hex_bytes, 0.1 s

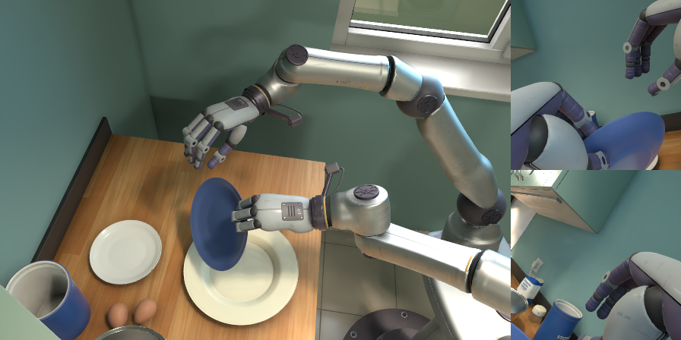R -78 699 547, -48 73 -49, -60 -68 -42, 29, tips 17 28 136, 24 74 138, 5 74 138, -14 74 134. L 2 761 459, -59 77 25, 81 53 25, 0, tips 17 -43 136, 23 -58 137, 5 -56 136, -12 -56 133. Camera 982, 3 80 60, 100 -3 0

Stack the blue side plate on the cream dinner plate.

7B87D08EE80079982EBA48008008008008008008008008008008008007C385583B83D78988EFFF800800800800800800800800800800800800
